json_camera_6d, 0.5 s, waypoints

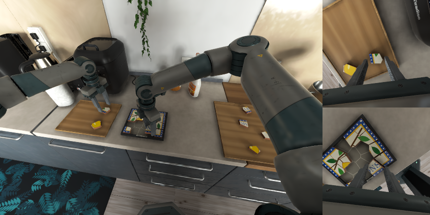R -56 108 636, 0 69 72, 56 60 -58, 53. L -339 -7 746, 0 69 72, 42 -66 63, 56. Base. Head -6 46. Camera 586, 0 -69 -72
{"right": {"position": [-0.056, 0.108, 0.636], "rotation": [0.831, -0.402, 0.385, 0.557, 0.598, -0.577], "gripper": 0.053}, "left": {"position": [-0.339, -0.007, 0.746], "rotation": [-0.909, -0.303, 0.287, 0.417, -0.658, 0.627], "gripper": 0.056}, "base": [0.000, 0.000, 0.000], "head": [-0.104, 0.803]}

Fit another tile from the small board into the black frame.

{"right": {"position": [-0.059, 0.110, 0.637], "rotation": [0.833, -0.400, 0.382, 0.553, 0.605, -0.573], "gripper": 0.044}, "left": {"position": [-0.339, -0.006, 0.747], "rotation": [-0.909, -0.303, 0.287, 0.418, -0.658, 0.627], "gripper": 0.056}, "base": [0.000, 0.000, 0.000], "head": [-0.101, 0.803]}
